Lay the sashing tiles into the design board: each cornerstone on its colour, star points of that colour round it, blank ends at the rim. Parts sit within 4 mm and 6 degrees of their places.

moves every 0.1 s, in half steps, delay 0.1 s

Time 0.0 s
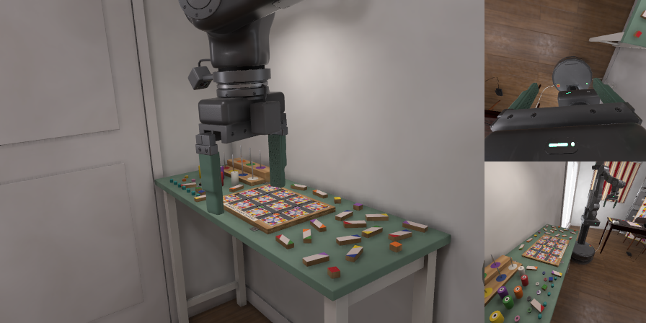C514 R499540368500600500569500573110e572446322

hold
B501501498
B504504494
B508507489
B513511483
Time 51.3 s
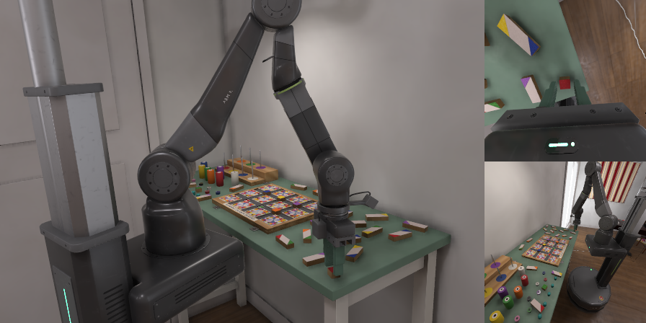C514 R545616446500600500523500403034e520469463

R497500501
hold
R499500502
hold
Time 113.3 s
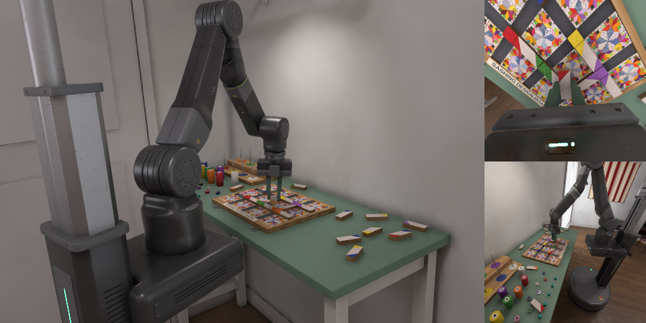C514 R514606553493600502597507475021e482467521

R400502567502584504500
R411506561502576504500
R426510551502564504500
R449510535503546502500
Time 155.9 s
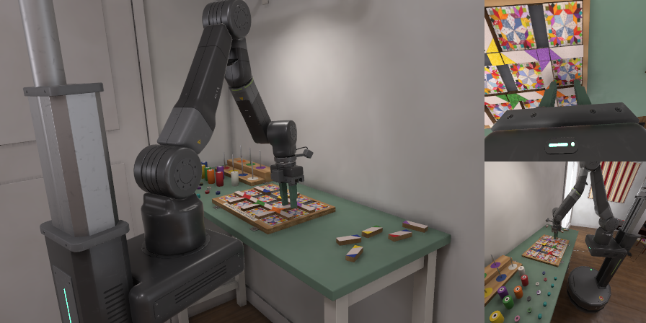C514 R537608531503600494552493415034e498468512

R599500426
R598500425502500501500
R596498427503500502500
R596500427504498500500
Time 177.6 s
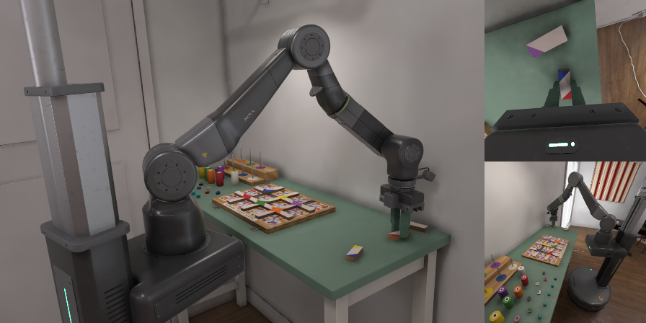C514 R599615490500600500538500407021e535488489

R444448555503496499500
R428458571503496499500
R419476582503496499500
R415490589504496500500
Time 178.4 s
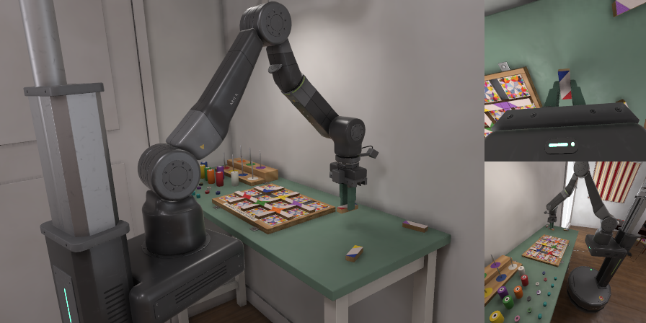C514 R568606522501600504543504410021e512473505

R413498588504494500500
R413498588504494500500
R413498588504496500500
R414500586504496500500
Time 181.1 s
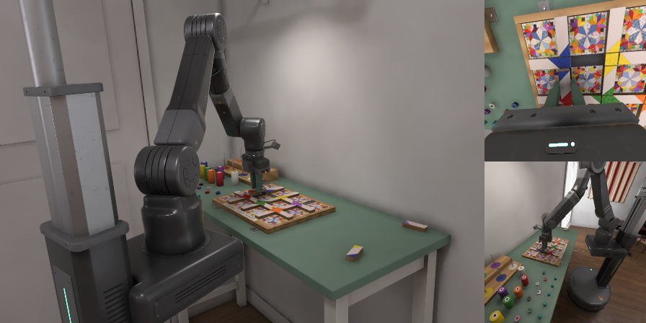C514 R507610581500599513552511415021e476474533

R501512498493498512500
R504510498
R502506497496500502500
R499504497490500494500
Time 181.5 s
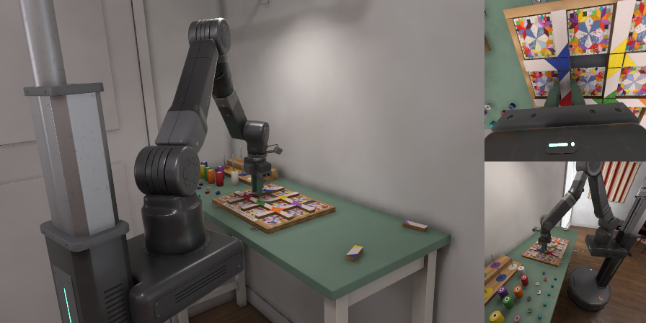C514 R508613581495600508552510415021e479477535

R500506500483500490500
R500504500488500493500
R501500498496500495500
R499500497
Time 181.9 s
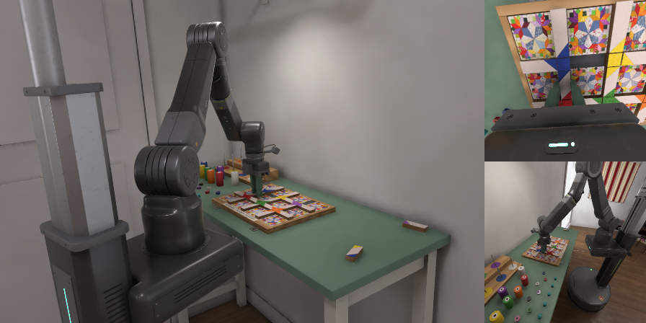C514 R508613582500600500553500415021e477479538

hold
R499500497500500500513
hold
hold
hold
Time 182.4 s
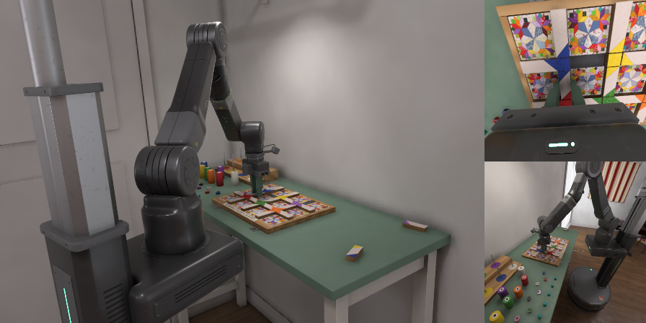C514 R508614581500600500553500415033e477479538

R501496498
R500486496
R503476490
R512472472500498500500
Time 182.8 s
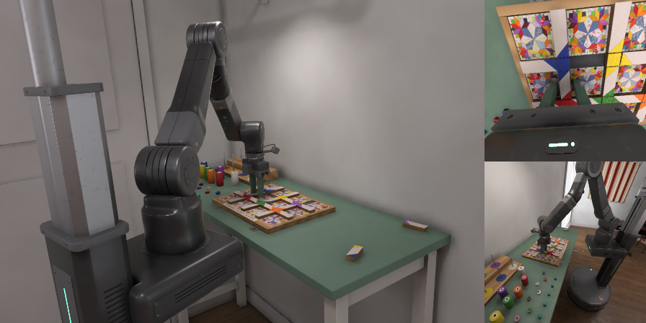C514 R508612581500600500553500415034e476477536

R522476450500494500500
R535484425500492500500
R544494405500492500500
R550498392500490500500
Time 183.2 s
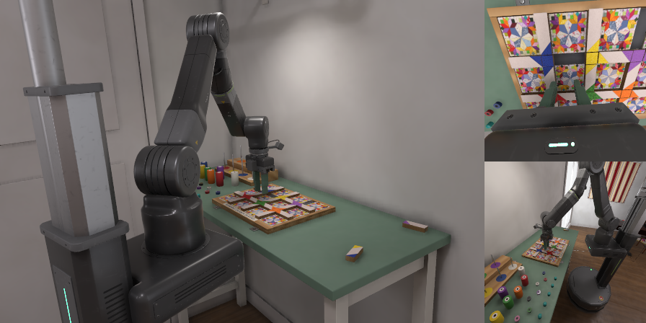C514 R514608569500600500556500417034e481472528

R551500386500490500500
R552500384500490500500
R551498386500490500500
R551498386498490499500
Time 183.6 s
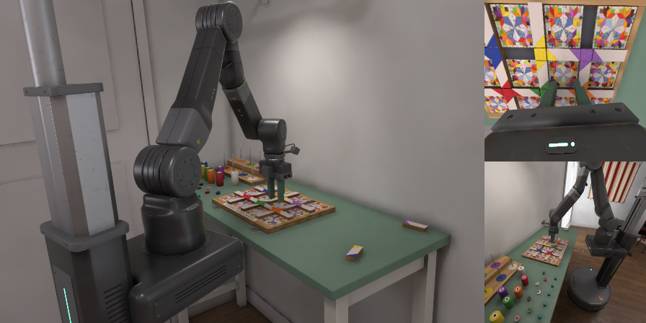C514 R526608545500600501562501422034e490468517

R553500387498488499500
R553500387498488499500
R552500384500490500500
R552498384500490500500
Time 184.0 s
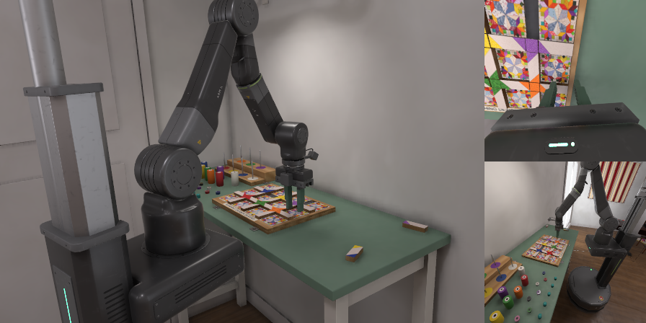C514 R537608521500600501569501427034e500466505

R553498387498490499500
R553498387498490499500
R553500387498490499500
R551502386498490499500
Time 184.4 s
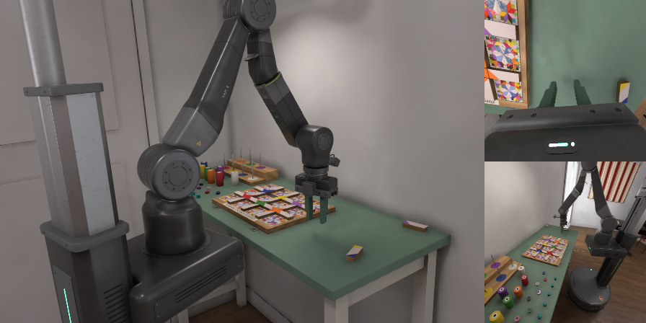C514 R549608496499600501574501433034e510466491

R552504389498490499500
R547508400498490499500
R539510418498492499500
R526510444498494499500
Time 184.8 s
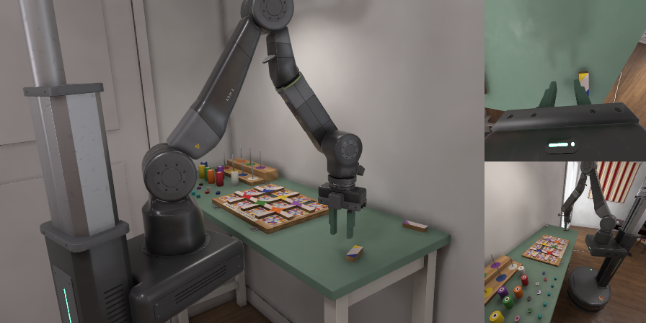C514 R560609474500600501579501438034e518469479

R516508465498496499500
R506502485
hold
hold
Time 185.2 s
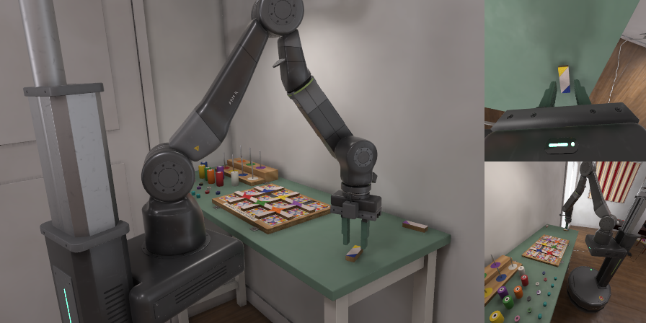C514 R564611467500600500580500440034e521471476

hold
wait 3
R496500502
hold
hold
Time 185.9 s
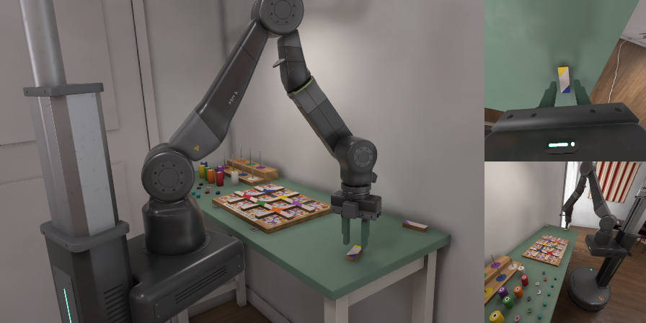C514 R563611468500600500580500440034e521471476

R497498501
hold
R497508501
R497528501
R497532501
R497518501
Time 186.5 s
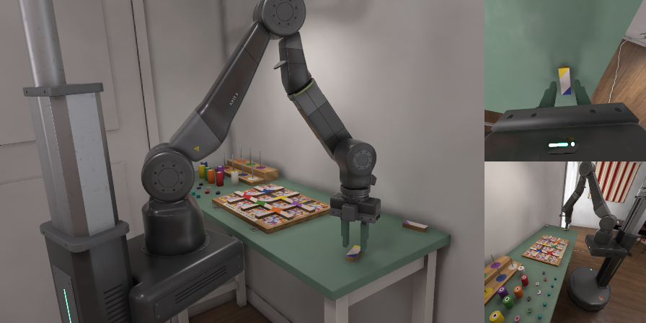C514 R563615468500600500580500440034e524474477

R497504501500500500466
hold
hold
hold
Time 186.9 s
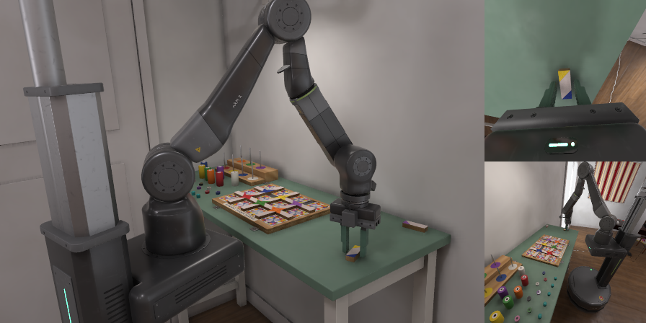C514 R563617468499600500580500440034e525474477

hold
hold
R496494507500504500500
R492482518500510500500
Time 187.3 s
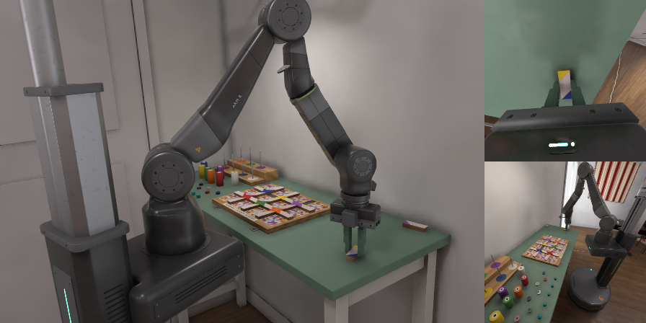C514 R563616468499600500579501439021e524474478

R484466539500520500500
R474452564501532503500
R466452589501544503500
R459468608501554503500
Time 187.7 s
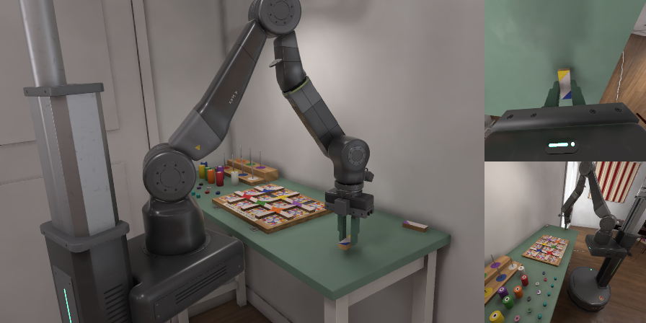C514 R559609479499600500567501426021e515468484

R457484621502560504500
R456494622504562505500
R456498622505562503500
R456500622505562503500
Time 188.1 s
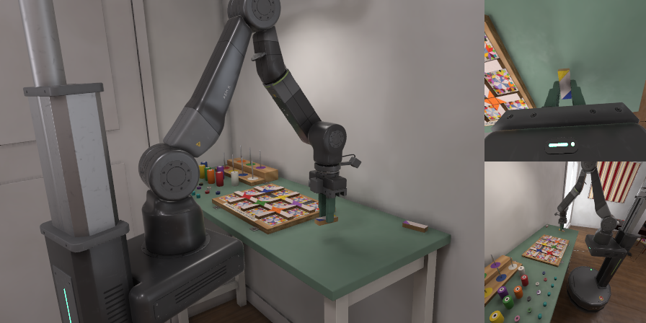C514 R550606504497600502528503404021e506466497

R455500624505562503500
R455500624505562503500
R456498622506562501500
R457498623506562501500
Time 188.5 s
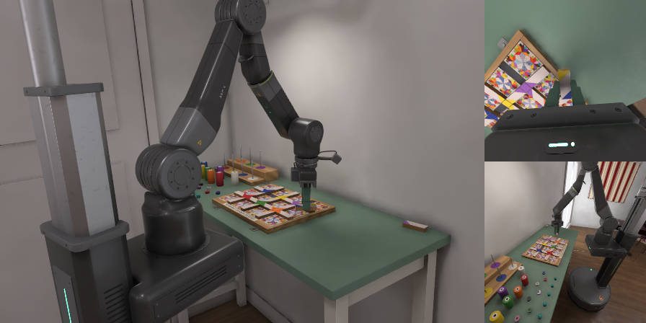C514 R540606531497600506482505402021e498467510

R457500623506562501500
R456500622504562500500
R457500621504562500500
R458502615505558499500
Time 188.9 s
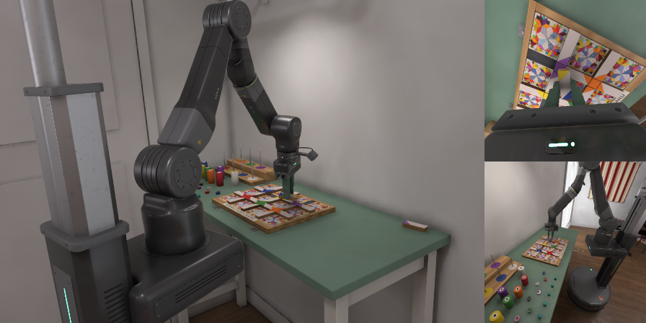C514 R530605557501600509440508420021e489470522

R464504600505550499500
R473508577504540500500
R483510548504526500500
R491510523503514499500
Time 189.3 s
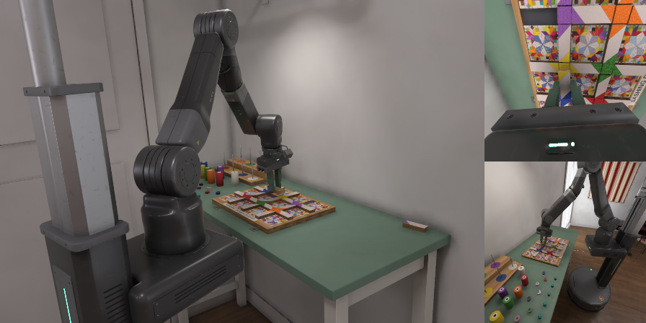C514 R523607577504599511417510445021e483474530

R498504508
hold
hold
hold
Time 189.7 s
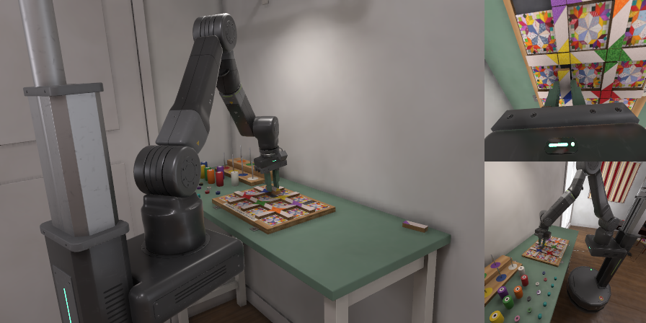C514 R522608579505599512415511448021e483475531

hold
hold
R500498496
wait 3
R501510494
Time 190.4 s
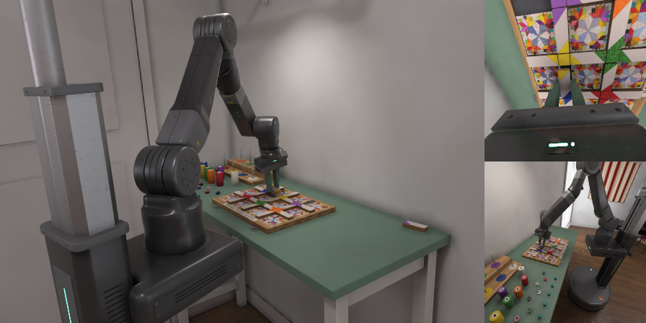C514 R522608578505599512415511448021e483475531

R503518490
R501518494493500496500
R498512499488500493500
R496508500491500495500
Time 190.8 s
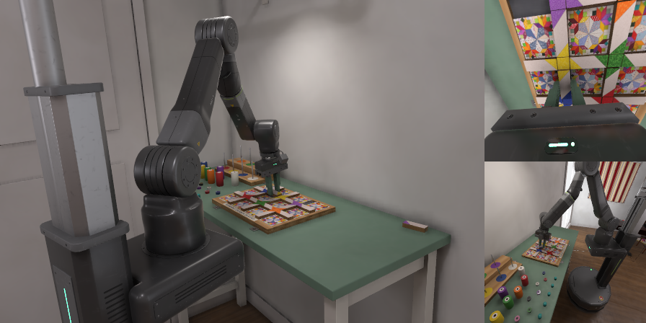C514 R523612578508599507415510448021e483477534

R497506498
R499508497495500509500
R501508498490500517500
R501504498492500514500
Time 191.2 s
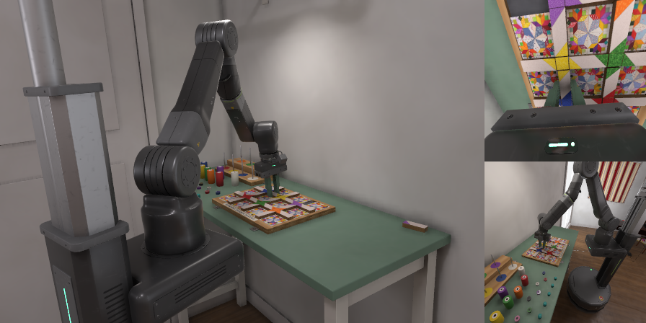C514 R522614578502600502415503447021e485480536

hold
R498500499500500500500
hold
R498500499500500500513
hold
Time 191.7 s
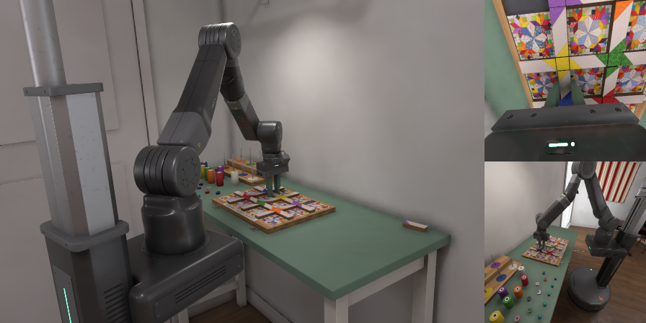C514 R522614578500600500415500447021e486480536

hold
hold
hold
hold
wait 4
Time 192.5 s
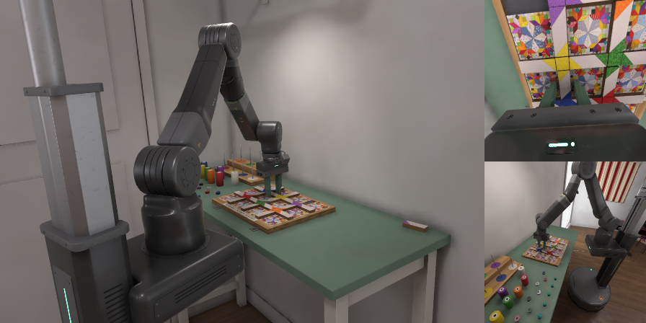C514 R522614578500600500415500447034e486481536

R501496498
R503486495
R508476491
R522472478501498498500
R542476464502498497500
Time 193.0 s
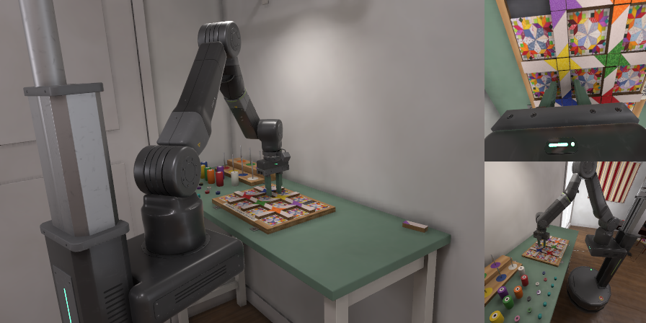C514 R525610576501600501415501447034e486478533

R565484445503496495500
R583494430503496495500
R594498419503496495500
R598498416504494493500
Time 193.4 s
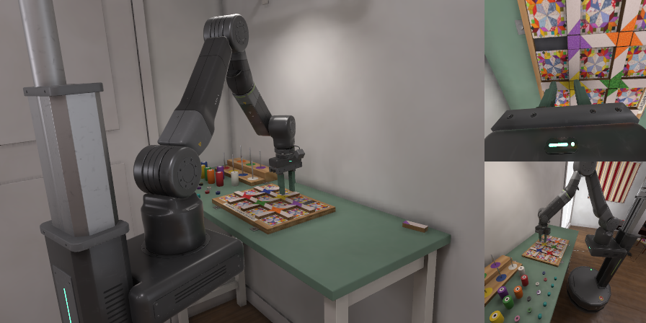C514 R542608562504600503417505445034e496476525

R599498415504494493500
R598498416504494493500
R598500416503494495500
R598498416504496493500
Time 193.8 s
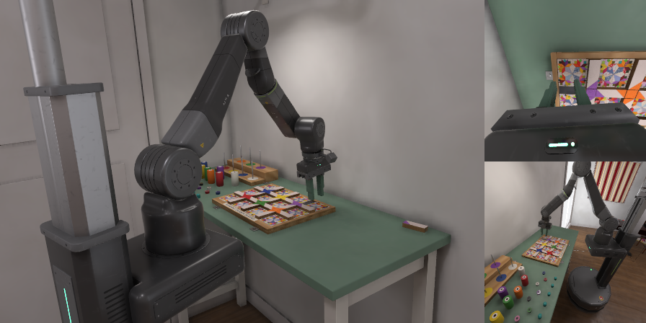C514 R561608547507600506420510441034e508477515

R598498416504496493500
R598498416502494492500
R598500416502494492500
R598500416504496493500
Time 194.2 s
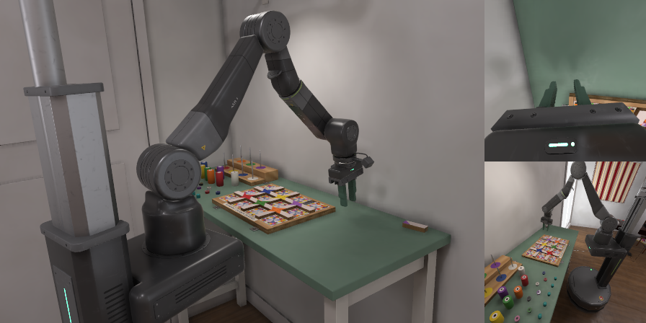C514 R586608527512599510423516438034e520480505

R597500418503496495500
R594500419503494495500
R584504429503494495500
R571508439503496495500
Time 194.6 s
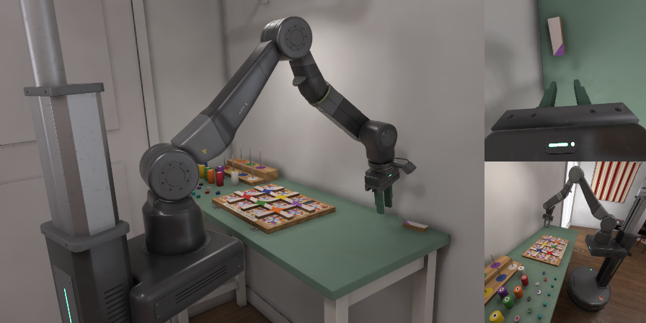C514 R605609512515598513426520436034e532486494

R548510458502498497500
R527506474502500497500
R511500490
hold
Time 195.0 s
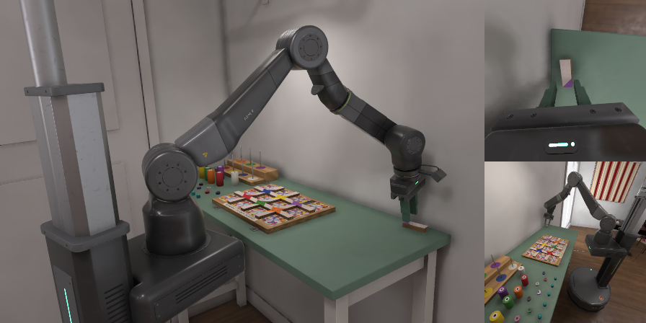C514 R615611504516597515427523435034e536490490

hold
hold
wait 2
R496498500
R495498501
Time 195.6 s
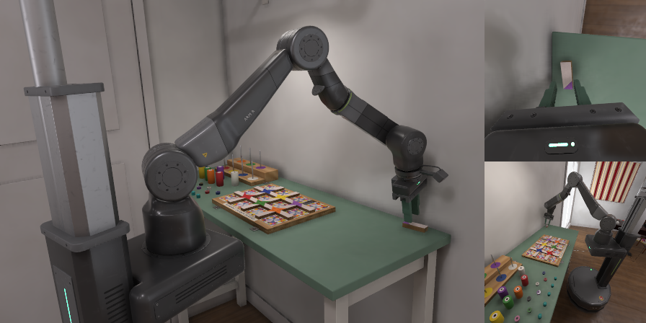C514 R615611504517597515427523436034e536490490

hold
hold
hold
R498516499
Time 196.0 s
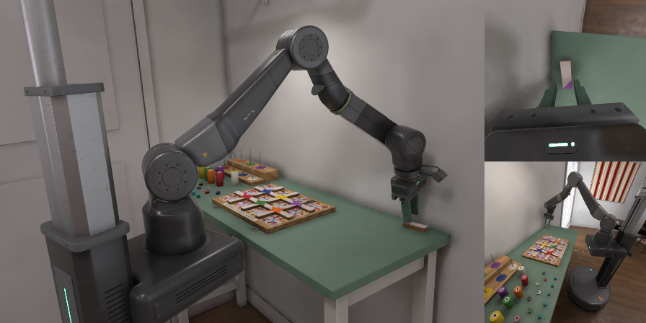C514 R614611504517597515427523436034e536490490

R497534501
R497530501
R497510501500500500466
hold
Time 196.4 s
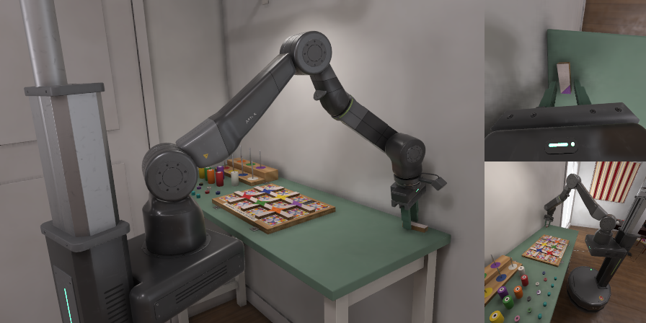C514 R614616504516597515427522436034e538493491

R498498499
hold
hold
hold
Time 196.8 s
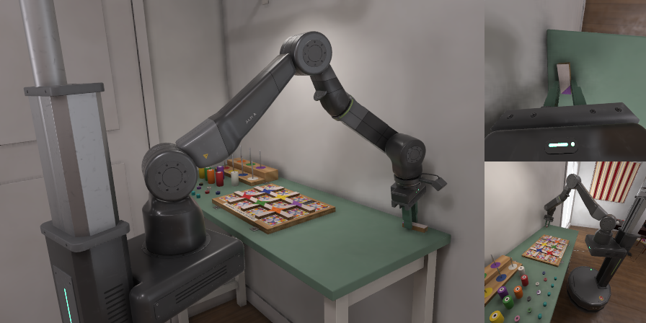C514 R614616504517597515427523436021e538493491

R496498502500498500500
R488488509500494500500
R474476517498486499500
R453464533497472501500
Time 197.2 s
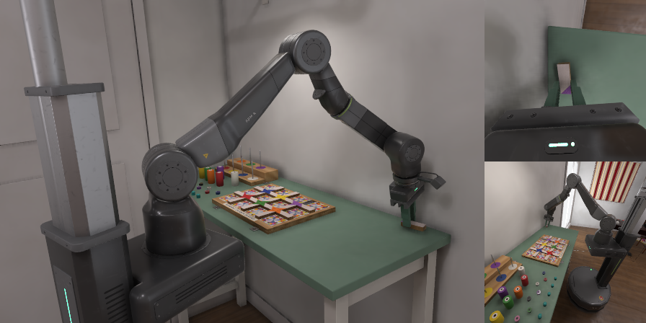C514 R612614506516597516430522432021e536491492

R433460551498460503500
R412472567498450503500
R400486576496442502500
R394496581495438501500
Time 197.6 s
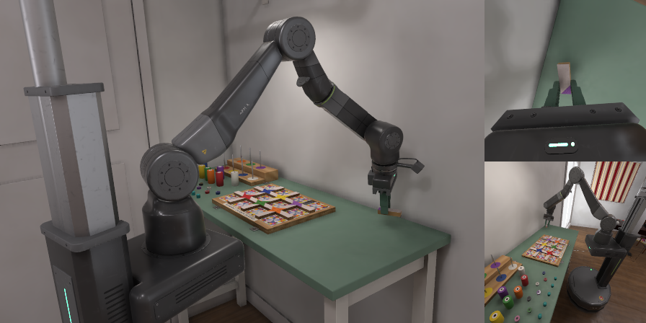C514 R594608519508598518459519411021e527482498

R394498581496436502500
R392498580496436502500
R392498580497438501500
R394498581496438500500
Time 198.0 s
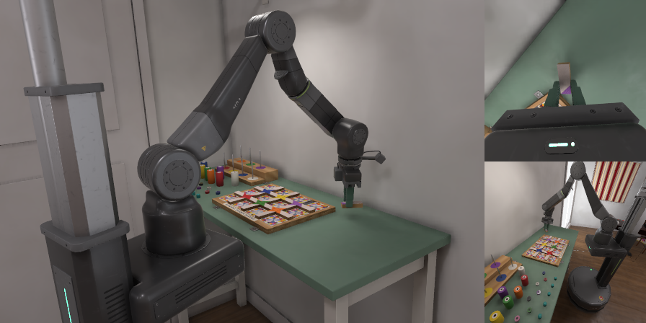C514 R571608536499599516505516401021e516478508

R396498578496440500500
R408498569496446500500
R423498557497454501500
R446500540500468500500
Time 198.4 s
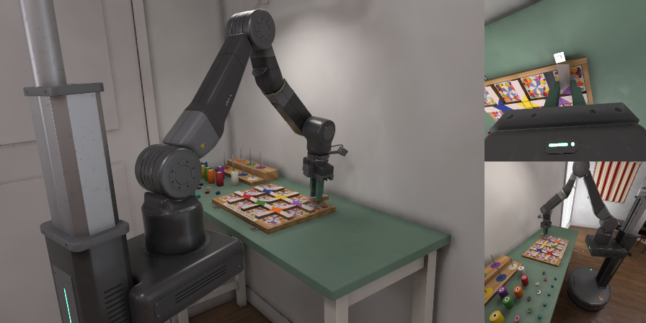C514 R551608551494599511544513411021e505476517

R467500525500482500500
R485498510500492500500
hold
hold
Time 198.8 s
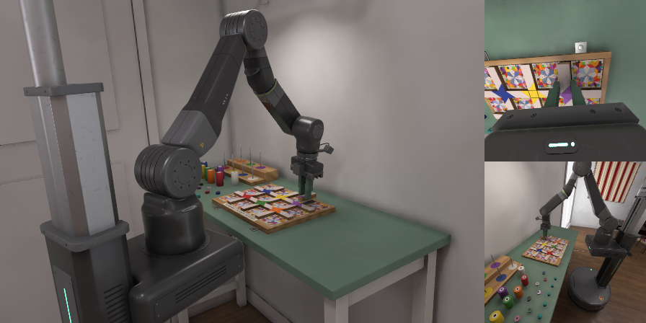C514 R547608555493599511552513415021e503475519

R499500497500500500500
hold
R500498500495500497500
R500498500492498493500
R498506499
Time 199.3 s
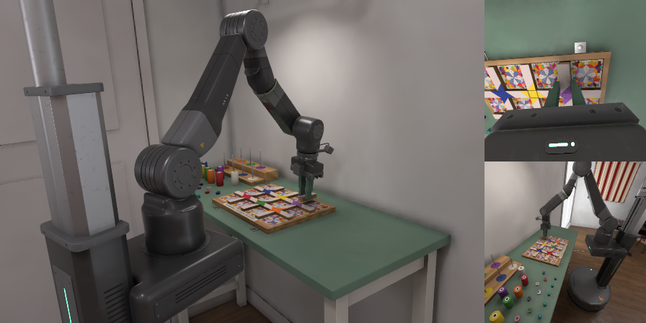C514 R547608555495600508552510415021e502476520

R497514498498500499500
R497516498
R497512498
R496508500
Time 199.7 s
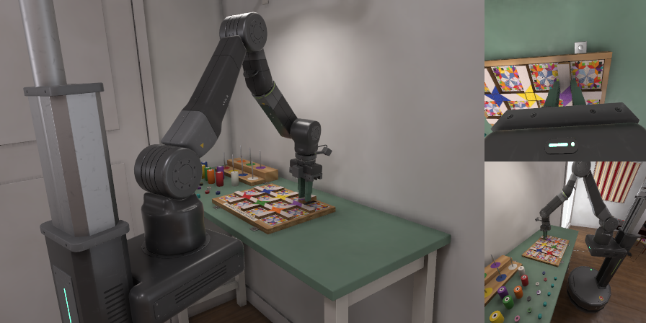C514 R546611554496600507553508415021e503477522

R497506501502500501500
R498506499510500506500
R501508498517500510500
R501508498514500508500
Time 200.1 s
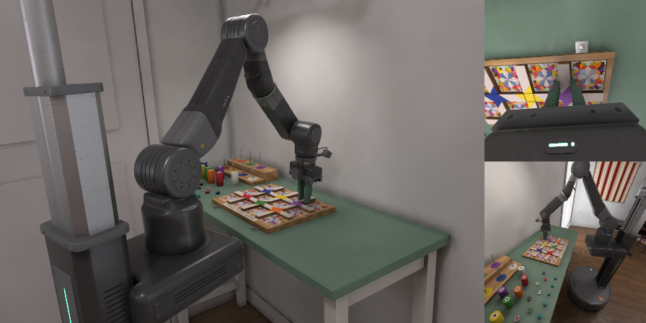C514 R546612554493599512552514416021e505478520

hold
hold
R497502501500500500513
hold
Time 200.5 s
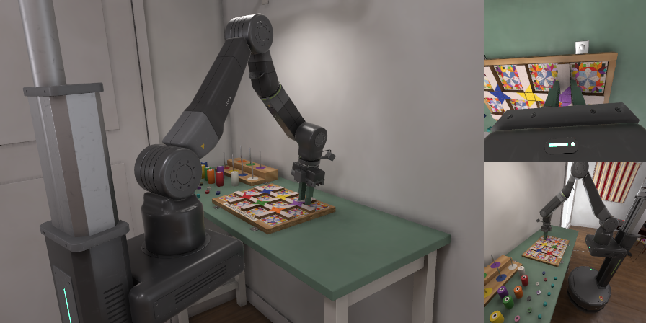C514 R546613554490598515552518417021e506478520

hold
hold
hold
hold
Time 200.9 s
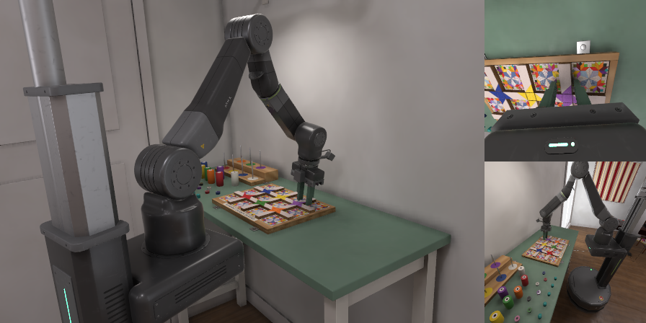C514 R546613555490598515552518417034e506478520

R500500496
R501490491
R501474487498500499500
R502450478495500497500
R500434468493500496536
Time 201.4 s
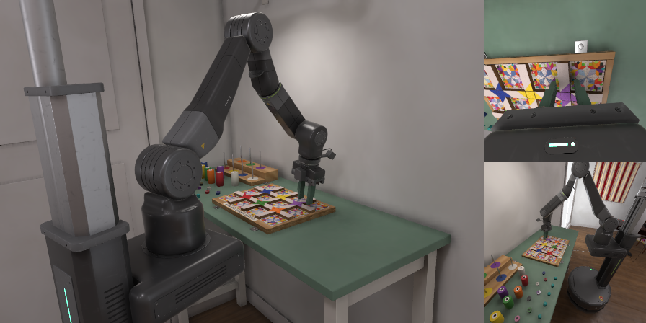C514 R547609553491598515552517416034e504474516

R501424459492500493500
R501422454490500494500
R502422453488500493500
R502426453488500493500
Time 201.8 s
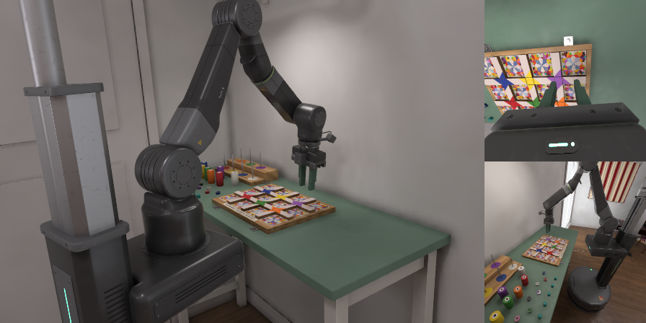C514 R547593544495600508553510416053e495464506

R502440457490500494500
R502460464491500495500
R501480475
R500492484497500498500
